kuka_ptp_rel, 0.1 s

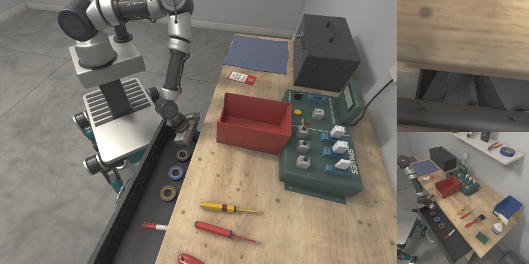R joints 119 -76 138 115 140 53 -125, 488 247 22, 39 38 -84, 69 -72 0, 41. Torso joints 278. Camera 899 1 780, -54 29 -79, 49 87 -2

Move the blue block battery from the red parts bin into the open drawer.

GRIP(3.6)
